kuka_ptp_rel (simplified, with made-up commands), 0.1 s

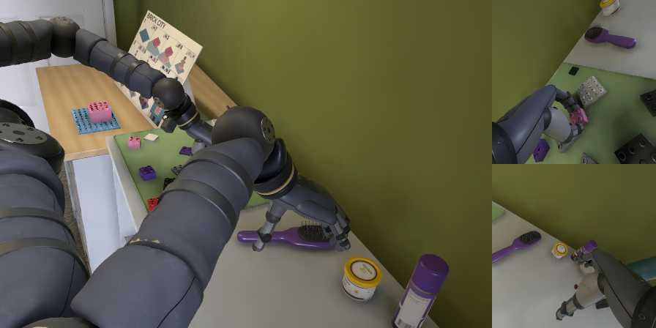R joints 68 109 -57 135 -108 73 -120, 370 -450 1051, 0 0 -100, 88 -48 0, 96, tips 15 -12 123, 21 106 124, 4 106 125, -13 107 122, -28 104 102. L joints 83 20 -100 93 61 -47 38, 549 -52 877, 0 0 -100, -69 73 0, 25, tips 15 -26 124, 23 -66 125, 6 -66 125, -10 -40 60, -21 -40 54. Torso joints 676. Base. Camera -37 -701 1492, 62 56 -56, 71 -70 9

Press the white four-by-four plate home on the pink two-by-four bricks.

R: PTP_REL {A1 0.04, A2 0.03, A3 0.06, A4 -0.01, A5 0.09, A6 0.04, A7 -0.06}
L: PTP_REL {A1 1.49, A2 0.03, A3 -0.63, A4 0.45, A5 1.12, A6 0.08, A7 0.34}
L: GRIP(10.3)
